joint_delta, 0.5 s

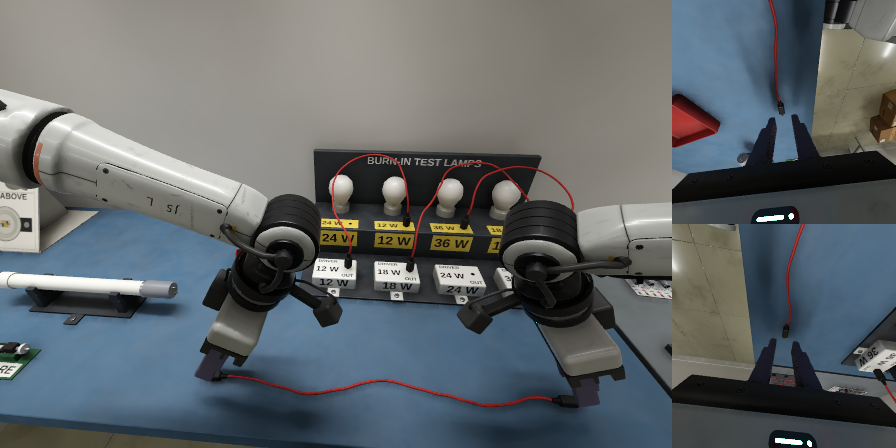R joints 115 27 -121 107 -87 93 -26, 444 -241 58, 8 -49 -87, 99 15 0, 29. L joints 117 30 -122 116 -78 95 -5, 367 249 57, -8 50 -86, -99 -15 0, 29. Torso joints 264. Base. Camera 157 20 453, 82 19 -55, 22 -97 0

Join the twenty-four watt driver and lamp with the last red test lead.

R456488482487466471522497 L454491478490456469515498 B500500500
